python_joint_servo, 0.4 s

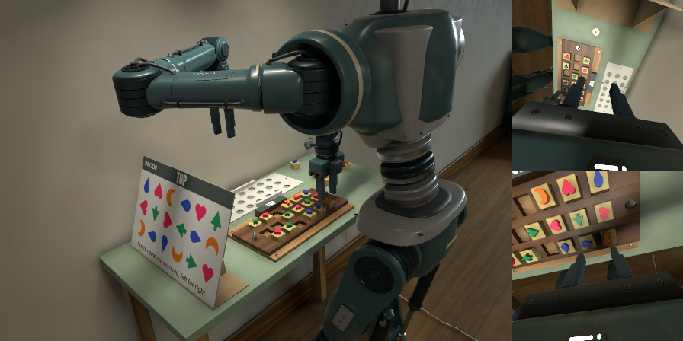R joints 65 32 -109 126 -128 78 -76, 253 -87 82, 1 0 -100, -3 -100 0, 46. L joints 93 42 -85 112 94 -96 -21, 411 148 321, 0 0 -100, 100 -2 0, 46. Torso joints 460. Base. Camera -374 764 628, 68 -62 -40, -70 -71 -9
right.servo_j([1.131, 0.553, -1.907, 2.196, -2.232, 1.367, -1.328])
right.gripper.move(0.046)
left.servo_j([1.620, 0.734, -1.484, 1.961, 1.648, -1.672, -0.360])
left.gripper.move(0.046)
torso.move(0.460)
base.move(0.000, 0.000, 0.000)

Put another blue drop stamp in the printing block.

right.servo_j([1.161, 0.913, -1.997, 2.337, -2.317, 1.252, -1.488])
